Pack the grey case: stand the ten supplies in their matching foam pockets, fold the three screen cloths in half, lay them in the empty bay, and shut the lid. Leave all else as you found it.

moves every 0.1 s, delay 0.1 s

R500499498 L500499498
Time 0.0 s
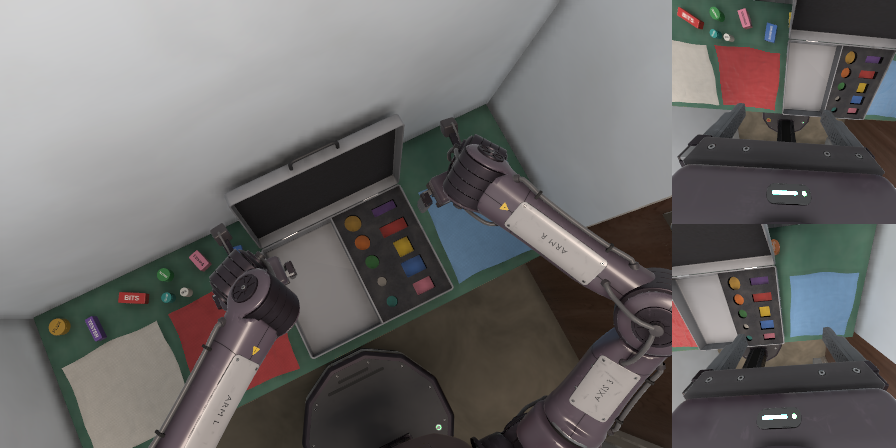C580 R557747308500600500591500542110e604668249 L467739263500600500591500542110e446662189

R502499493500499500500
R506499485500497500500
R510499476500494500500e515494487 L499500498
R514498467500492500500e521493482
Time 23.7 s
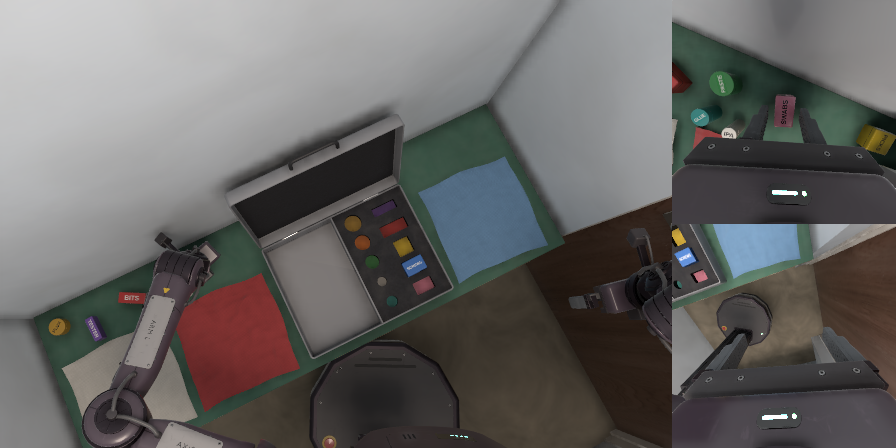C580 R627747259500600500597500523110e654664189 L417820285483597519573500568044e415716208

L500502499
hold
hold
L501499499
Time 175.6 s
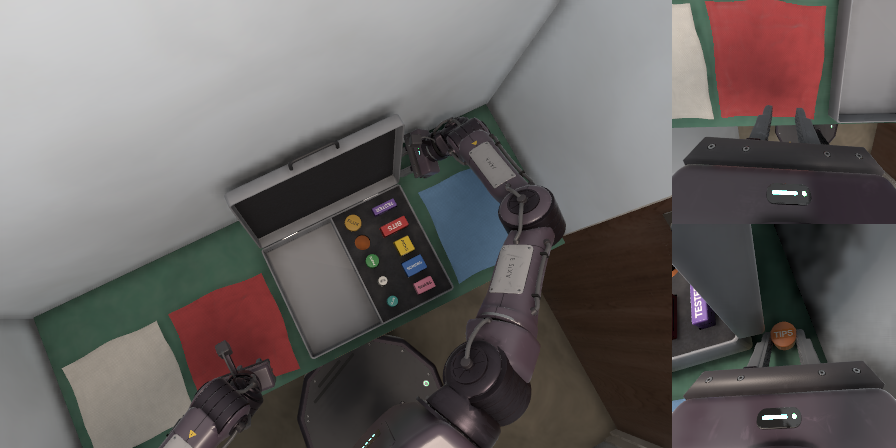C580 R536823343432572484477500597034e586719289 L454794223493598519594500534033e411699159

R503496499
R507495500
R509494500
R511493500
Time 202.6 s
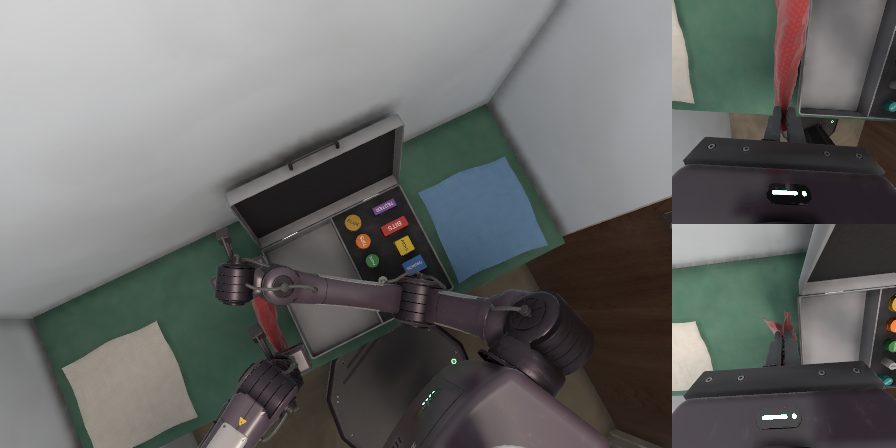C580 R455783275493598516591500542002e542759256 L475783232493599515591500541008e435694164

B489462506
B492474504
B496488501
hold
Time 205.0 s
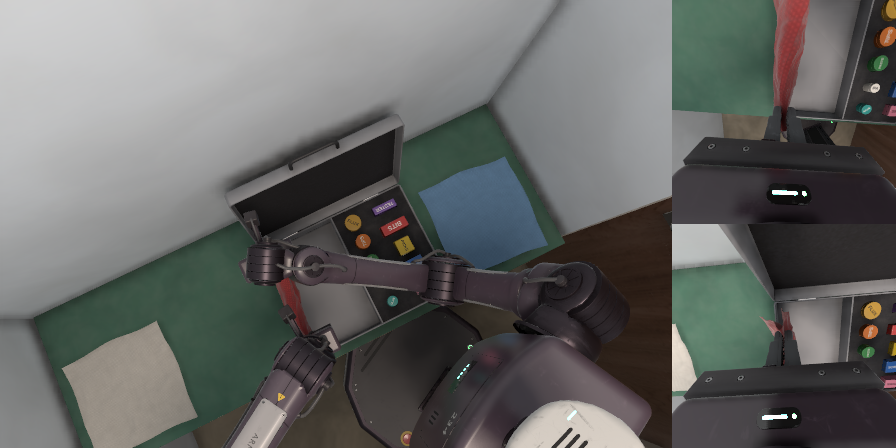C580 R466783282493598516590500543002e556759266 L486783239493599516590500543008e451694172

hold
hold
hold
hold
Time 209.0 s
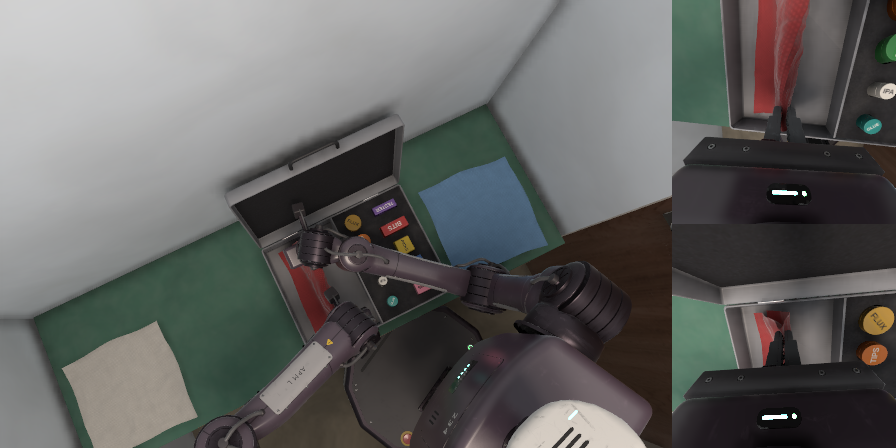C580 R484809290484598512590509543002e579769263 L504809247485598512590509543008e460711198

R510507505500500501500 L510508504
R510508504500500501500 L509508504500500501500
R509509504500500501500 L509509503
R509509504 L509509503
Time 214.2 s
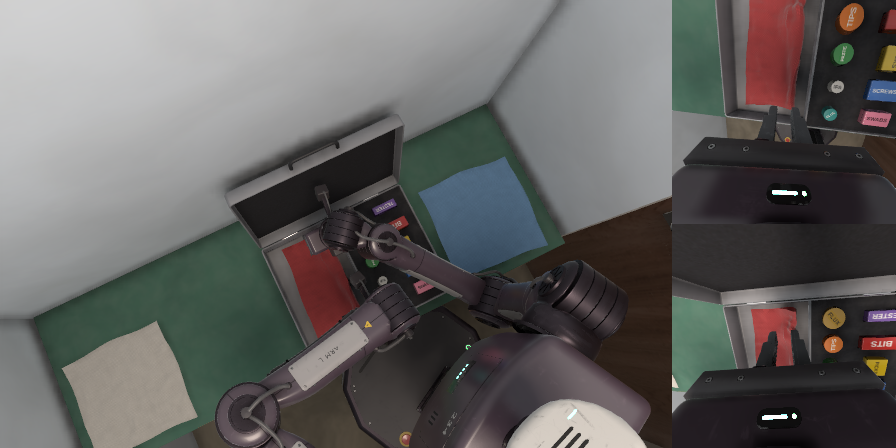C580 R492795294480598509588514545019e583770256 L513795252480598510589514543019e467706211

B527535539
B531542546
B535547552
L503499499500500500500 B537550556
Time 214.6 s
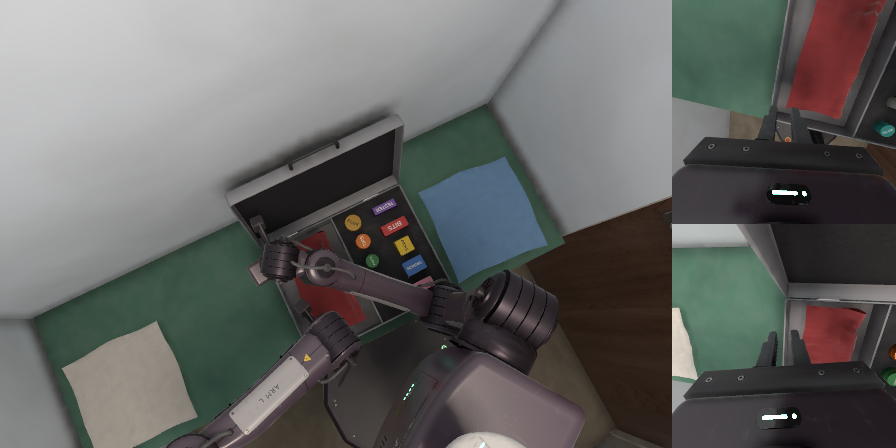C580 R459795276479598507582513556019e558770252 L485795237480598507583513554019e448706193

B538551558
L501499499 B537551557
B536549555
B533545550
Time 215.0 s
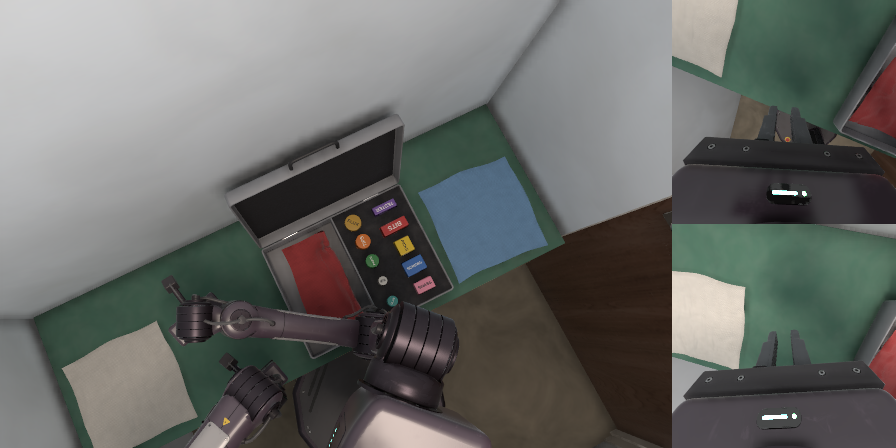C580 R421795246478598503571513569019e523770239 L453795212479598503572513568019e425706163

B529539544
B524532537
B519524528
B512515518
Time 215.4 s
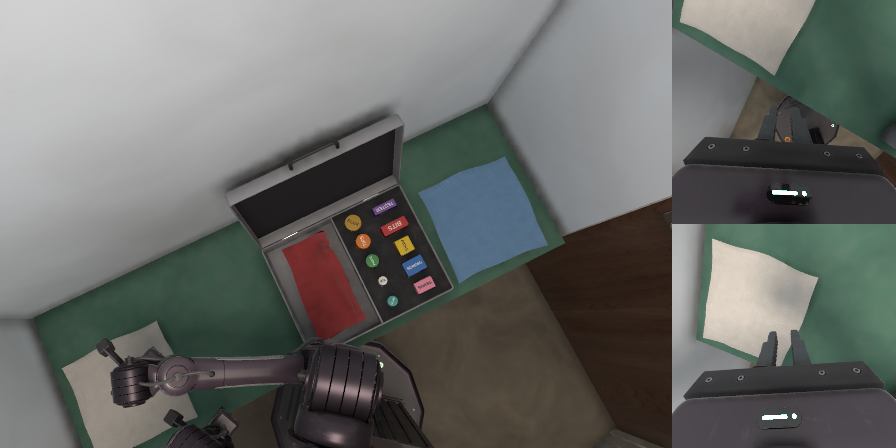C580 R396795219478598501561513578019e496770225 L433795190479598501563513577019e410706136

B505506508
hold
hold
hold
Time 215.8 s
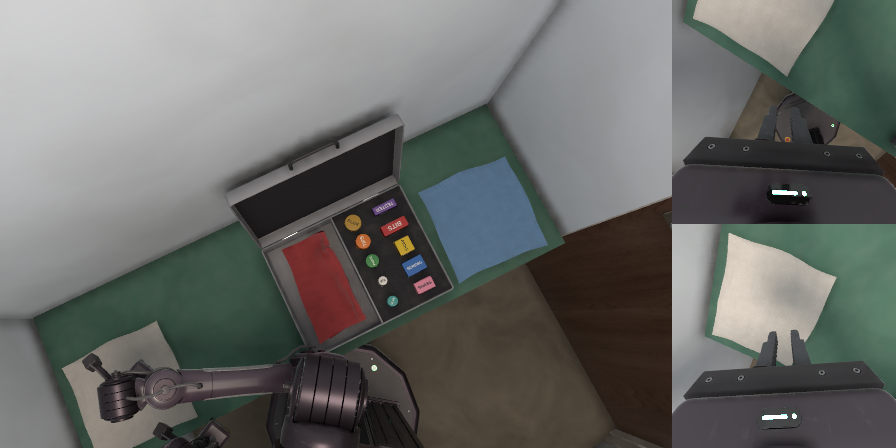C580 R393795215478598500560513579019e491770221 L430795187478598500561513578019e407706130

hold
hold
hold
hold
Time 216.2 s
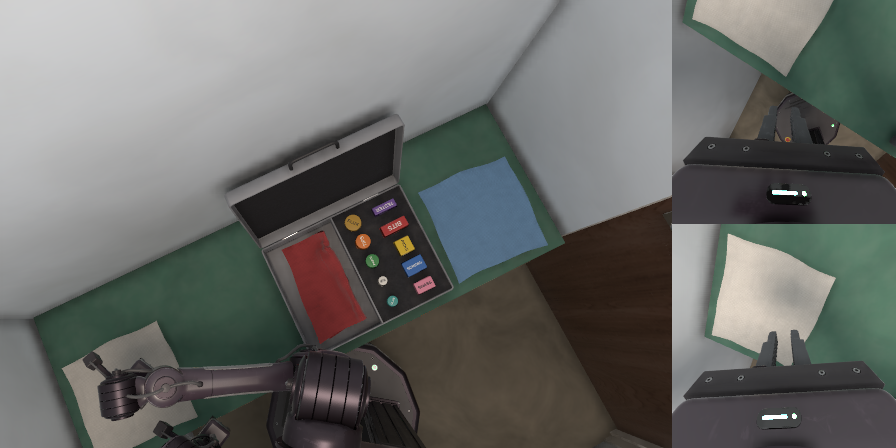C580 R392795215478598500560513579019e490770221 L430795187479598500561513578019e407706129

hold
hold
R497501501500502500503 L495501499500502500503e498496495
R493504503501504499507 L488504499501504499506e497492490
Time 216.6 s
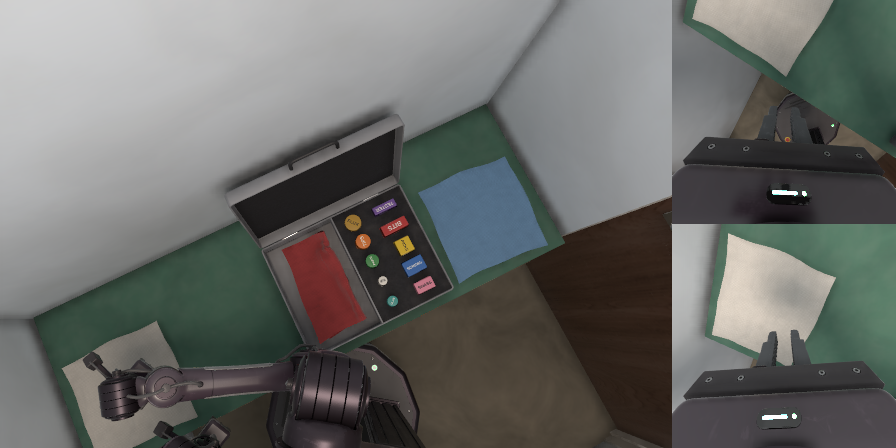C580 R393795215478598500560514579019e490770221 L430795187479598500562513578019e407706129

R489506505502506498500 L482506499502506499500e496488486
R487507507502508498511 L479507499502507499508e496486486
R487507508501508499500 L478507499501508498500e496491484
R487507507501508499506 L478507499502508498504e498496483
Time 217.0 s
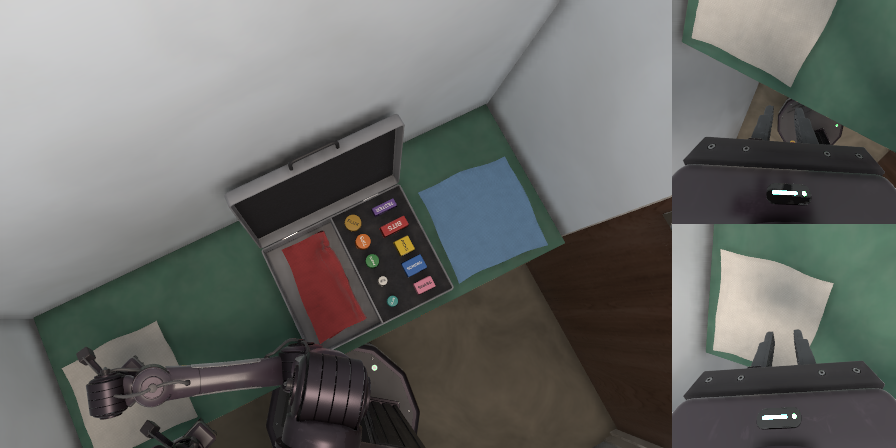C580 R387798218481598504568510573030e485769224 L421798187480598504569511572029e406702125

R487507507502508498500 L478507499502508498500
R487507507502508498505 L478507498502508498504
R487507507501508499500 L477507499502508498500
R486507507501509499504 L478508499501508499505
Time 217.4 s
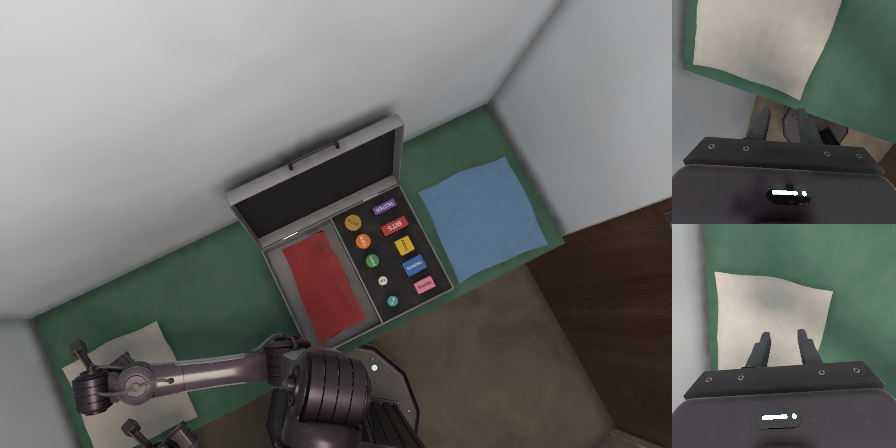C580 R381802222485598508577506564039e478768227 L411802187485598509578507563037e405701118

R486507507502508499500 L478508499501508499500
R487507507502508498504 L478507499502508498504
R488508507502509498500 L478507499502508498500
R489508506501509499504 L479509499502508498503e500500497
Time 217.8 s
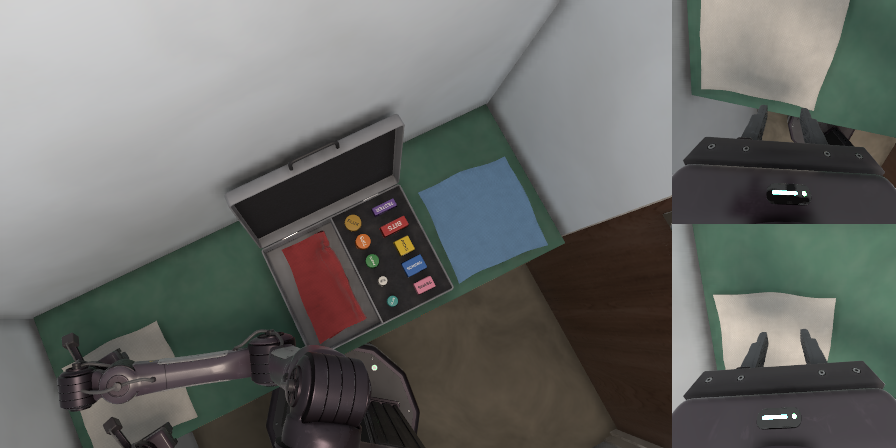C580 R374806225489599513585503553047e471765229 L400805187489599512585503553046e405701113

R489510506501507499500 L480511499502507499500
R489512505501506499500 L481512499502506499500
R490516503501504499500 L485516498501504499500
R492519502 L487519497
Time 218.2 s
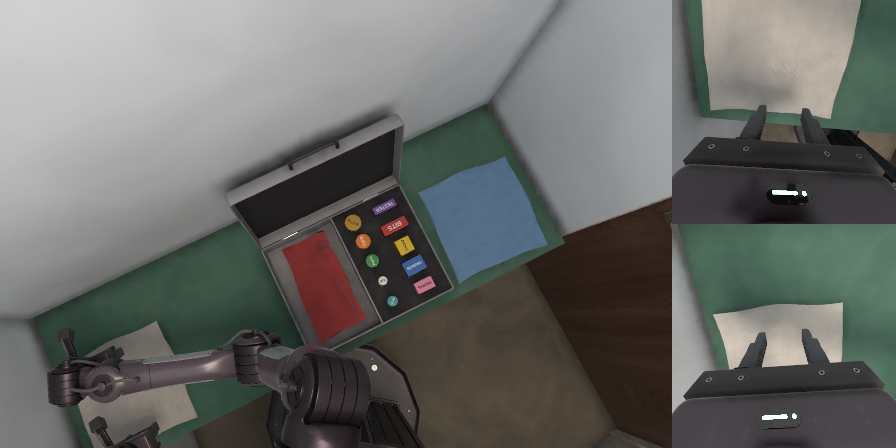C580 R369811228492599515590500544051e464761230 L391811186493598516590500544049e405703112

R494519501 L490519498
R496516501 L494517499
R499512500 L496513499
R500509500 L497509499
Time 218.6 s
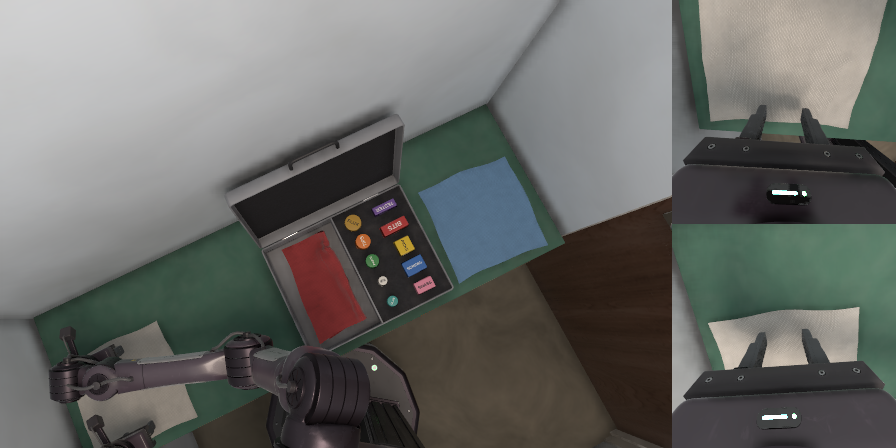C580 R366820228493599516590499543051e461760229 L387819186493599516590500543049e405708114

R500504499 L499504499
hold
hold
R501499500
R501500500500500500496 L501499500500500500496
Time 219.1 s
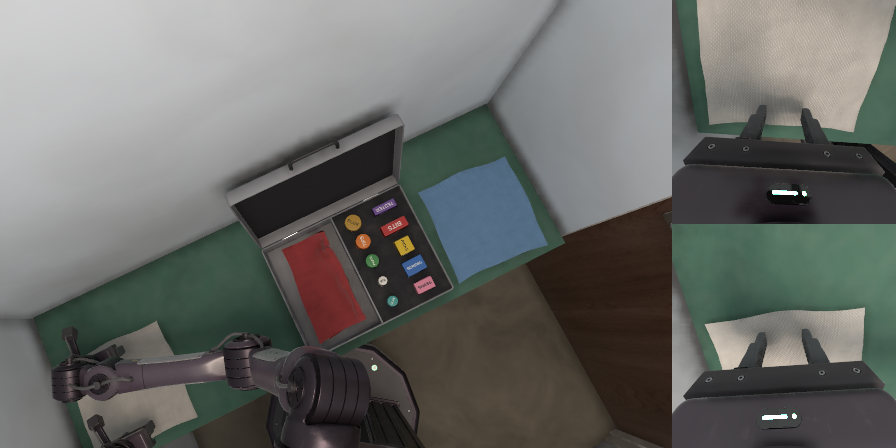C580 R366821228493598516590500543051e460759228 L386821185493598516590500543049e406709115

R501503500 L501503500
R501506500 L501507500
R501508500 L501509500
R501508500 L500508500
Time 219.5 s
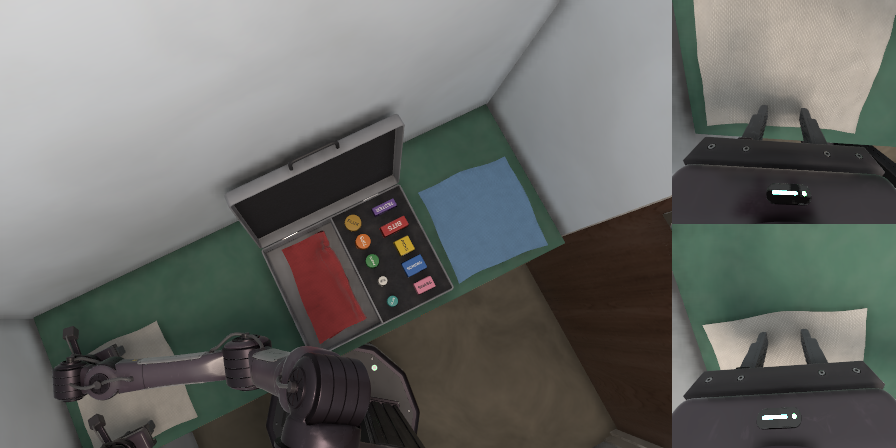C580 R366823228493599516590500543047e460759228 L386823186493598516590500543045e406711116

R501506500 L501506500
R501503501
R501502501 L501501499
R501502500 L500501499
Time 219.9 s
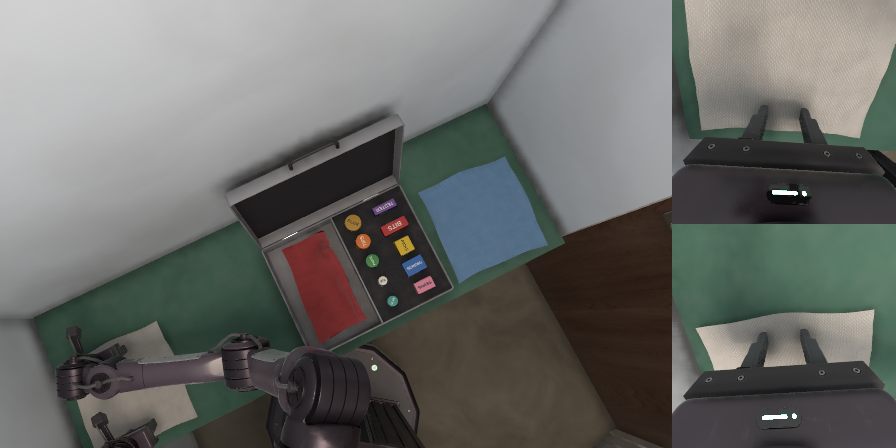C580 R365826229493599516590500543047e459759228 L386826186493598516590500543045e406713116

R501502500 L500502500
hold
R501502500 L501502500
hold
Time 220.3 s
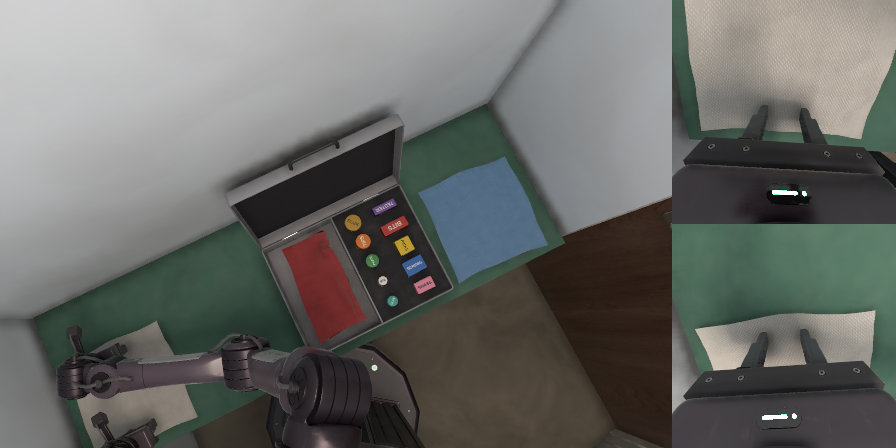C580 R365827229493598516590500543047e459759228 L386826186493598516590500543045e407713117

R501503500
hold
hold
R501502500
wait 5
R501502500500500500490 L501502500500500500492
R501502500500500500490
R501502500500500500490
L501501500
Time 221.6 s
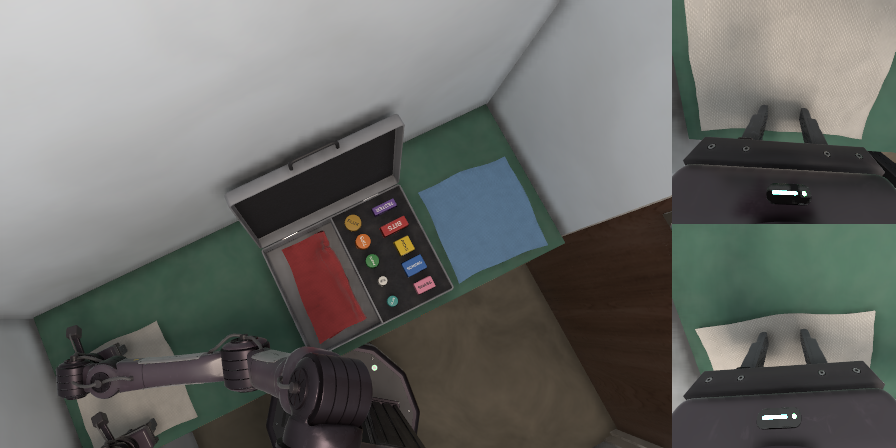C580 R365827229493599516590500543046e459758228 L386826186493599516590500543045e407713117

hold
L501502500
R502502500500500500504
hold
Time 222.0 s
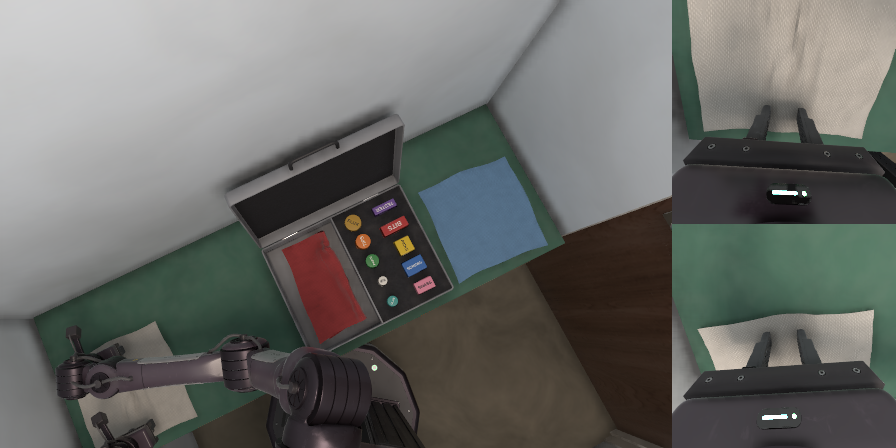C580 R365827229493599515590500543040e459758228 L386826186493598516590500543038e407713117

R502502500500500500490 L502501500500500500495
R502502500500500500490
R503502501500500500490 L501502500
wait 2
R501503500500500500504
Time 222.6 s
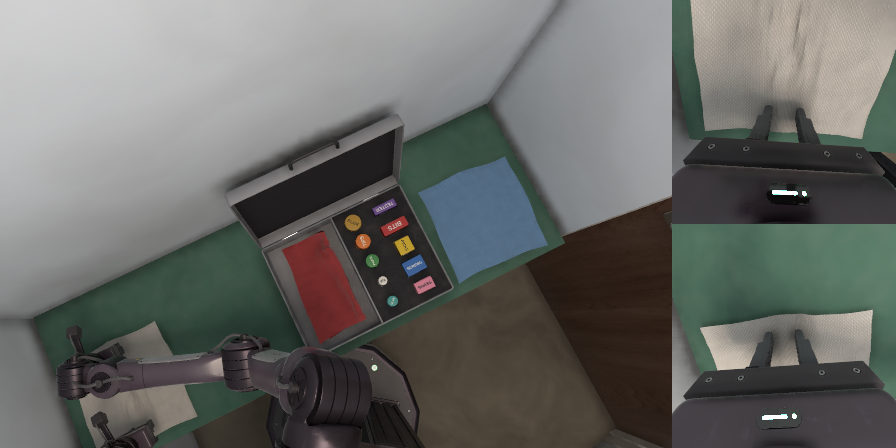C580 R365827229493599515590500544031e459759228 L385826186493599515590500543033e407713117

R501503500500500500497 L502502500500500500493
hold
R502502500
hold
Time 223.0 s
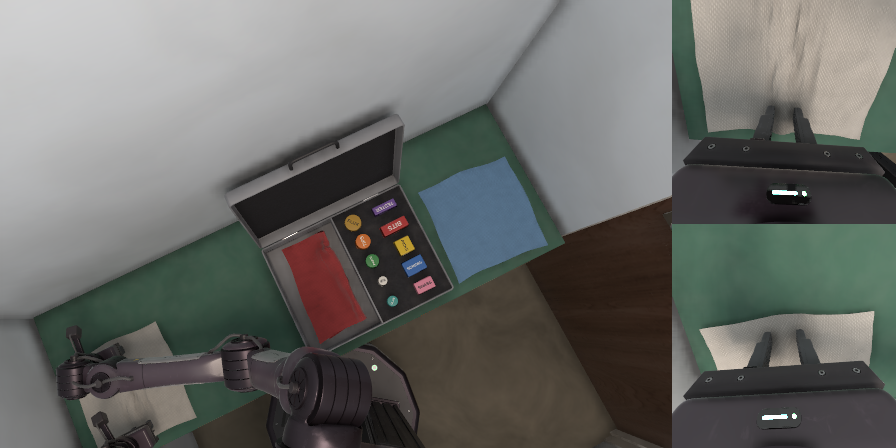C580 R365827229492599515590500544031e459759228 L386826186492598515590500543027e407713117

hold
R502503500
R502503500500500500492 L502502500500500500495
hold
hold
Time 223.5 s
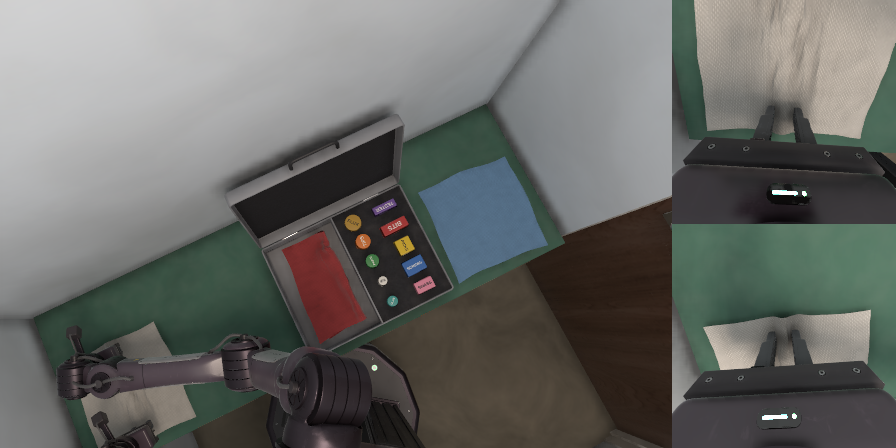C580 R365827229492598515590500544021e459759228 L386826186492599515590500543026e407713117

hold
L501502499
hold
R502502500500500500495 L501502499500500500493
hold
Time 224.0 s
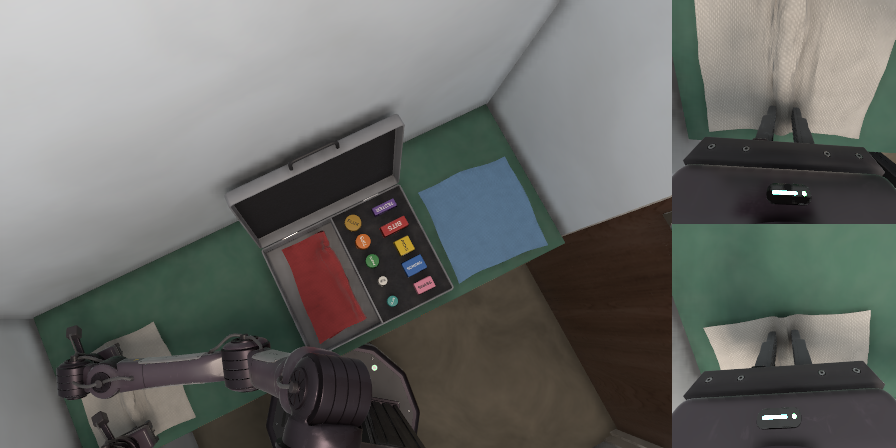C580 R365827229492598515590500544021e459759228 L386826186492599515590500543022e407713117

hold
R502503500
hold
hold
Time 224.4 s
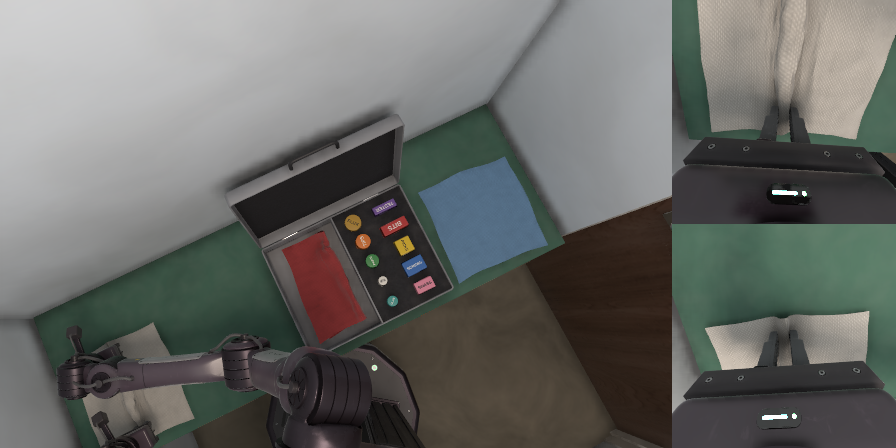C580 R365827229492598515590500544016e459759228 L386826186492598516590500543015e407713117

R501503500500501500494 L501502499500500500494
hold
hold
R502502500
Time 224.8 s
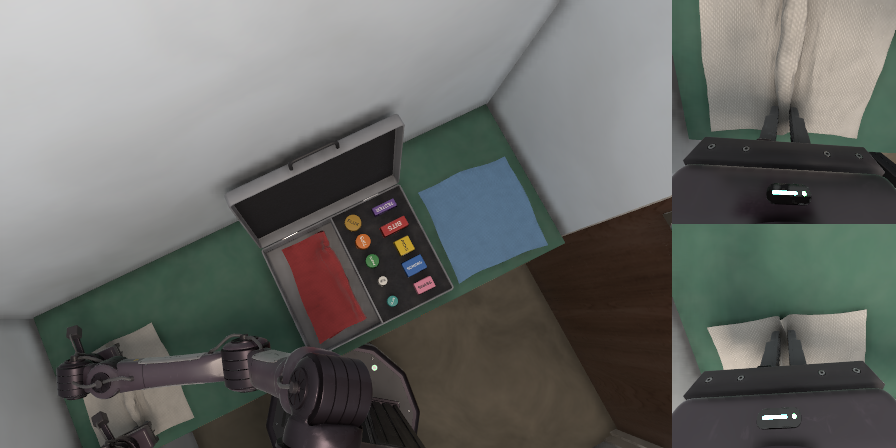C580 R365827229492598515590500543011e459759228 L386826186492598516590500543015e407713117

hold
hold
R502503501500500500496 L501502499500500500496
hold
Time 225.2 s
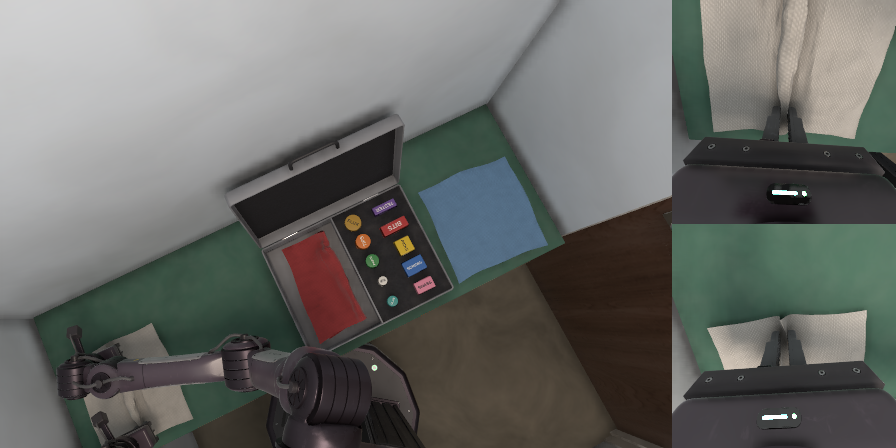C580 R365827229492598515590500543011e459759228 L386826186492598516590500543009e407713117

R502503500500500500496
hold
hold
hold
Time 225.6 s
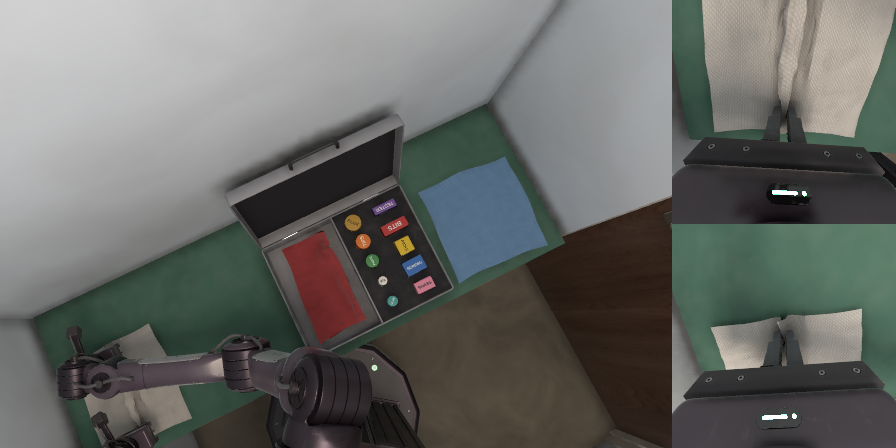C580 R365826228492598515590501543006e459759228 L386826186492598516590500543009e407713117

R502503501
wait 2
R502503501501500500495
R502502501
hold
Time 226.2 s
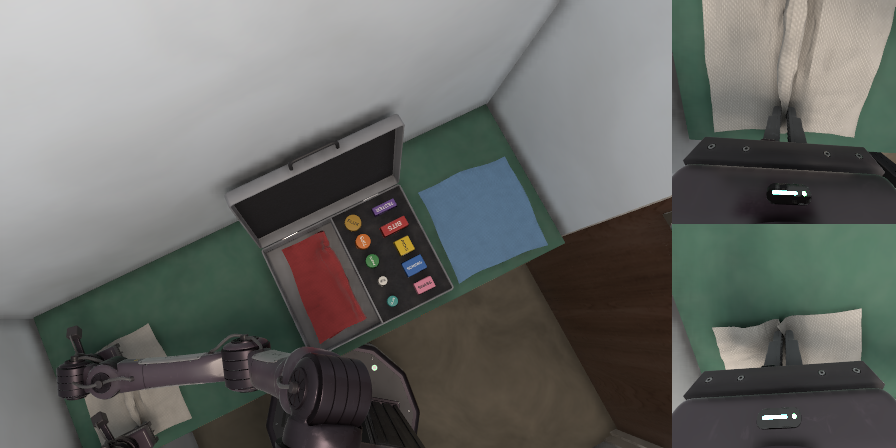C580 R365827228492598516590500543004e459759228 L386826186492598516590500543009e407713117

hold
hold
R502502501500500499500
R502503501
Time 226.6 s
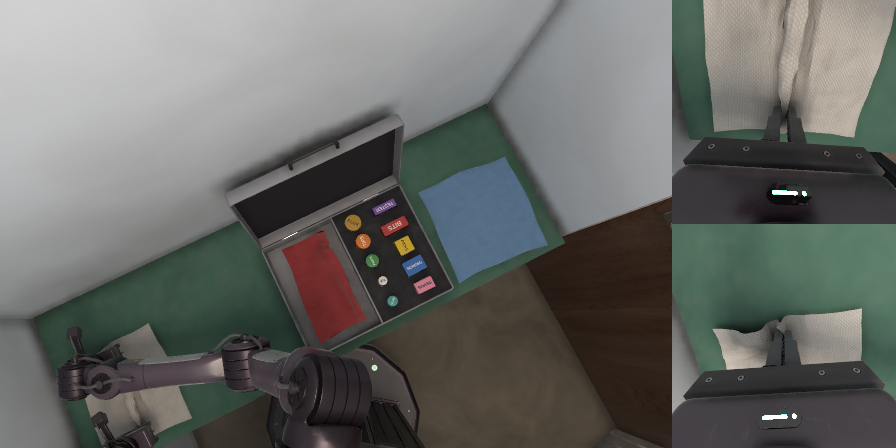C580 R365827228492598516590501543002e459759228 L386826186492598516590500543009e407713117

hold
hold
hold
hold
R502502501
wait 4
R502503501
hold
hold
R502502501
hold
hold
hold
R502503501
hold
hold
R502502501
hold
hold
hold
R502503501
hold
R502502501
hold
hold
R502503501
hold
R502502501
hold
hold
R502503501
hold
R502502501
hold
hold
hold
R502503501
hold
hold
R502502501
hold
hold
R502498501 L502497499
R502493501 L502492499
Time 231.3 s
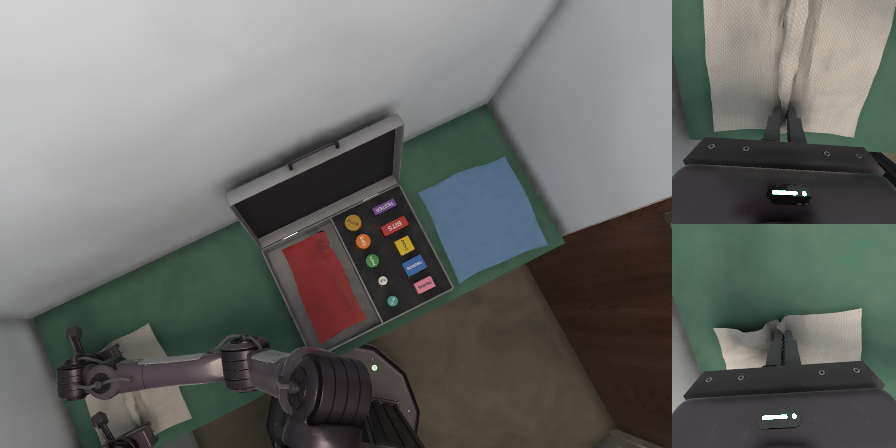C580 R365827228492598516590500543002e459759228 L386826186492598516590500543009e407713117

R501486501 L502487500
R502481500 L501482500500500500495
R502480500 L502480499
R501480500 L501480499
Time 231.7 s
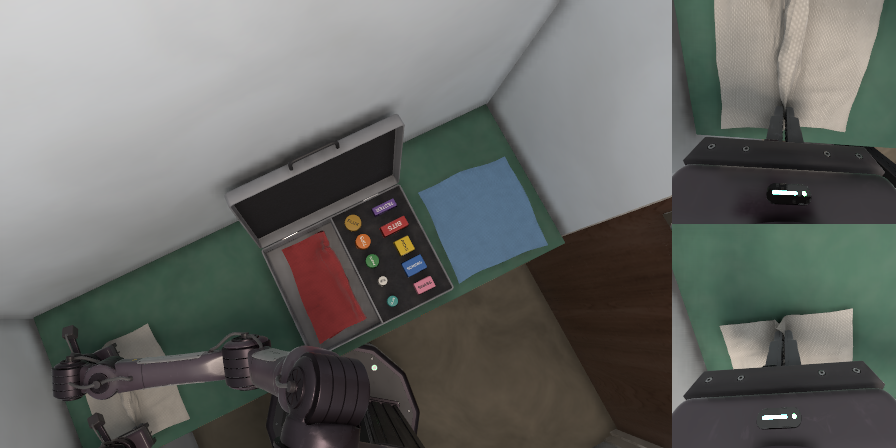C580 R365822229493598516590500543002e460759228 L386821186493599516590500543003e406710115

R501480500 L501481500
R501481500 L501481500
R501481500 L501481499
R501480500 L501481500e499488497
